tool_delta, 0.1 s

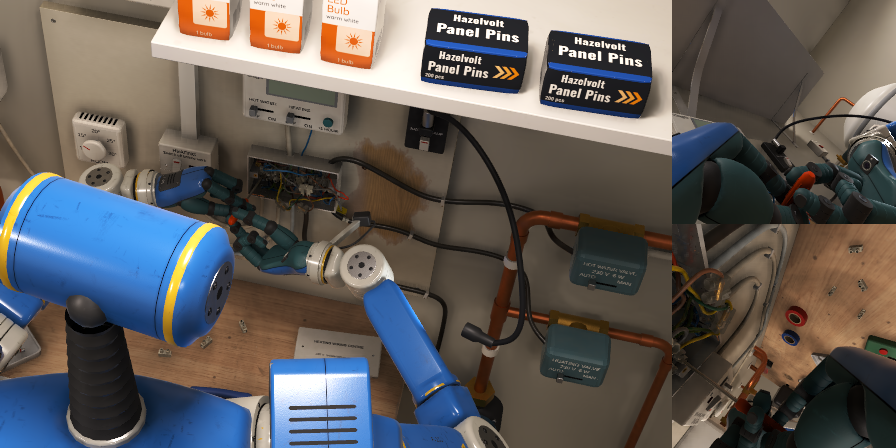R -76 1218 1195, -79 -47 40, -47 88 11, 0, tips 15 37 124, 16 57 126, 7 44 65. L -64 1217 1217, 91 42 -4, -41 91 10, 0, tips 15 -36 125, 17 -51 125, 6 -44 67. Camera 1515, 4 71 70, 100 -6 0

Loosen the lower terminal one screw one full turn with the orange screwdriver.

R500500500500500500500t502515495i503485494m500500499 L500500499500500500500t501491498i501505498m500500500
